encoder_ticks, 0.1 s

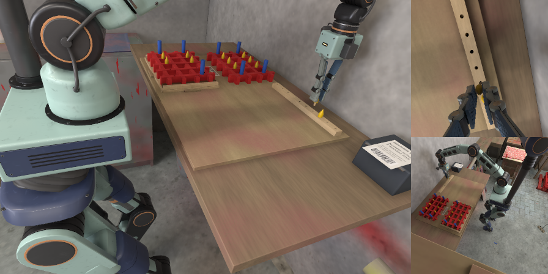R joints 6 54 15 58 -14 69 -82, 677 11 948, 0 -1 -100, 100 0 0, 13. Torso joints 362. Base. Camera 64 -506 1273, 35 73 -59, 93 -36 10
2117,2662,2221,2713,1892,2834,1114,13,362,0,0,2048

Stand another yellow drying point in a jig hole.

2100,2602,2226,2779,1898,2832,1146,0,362,0,0,2048
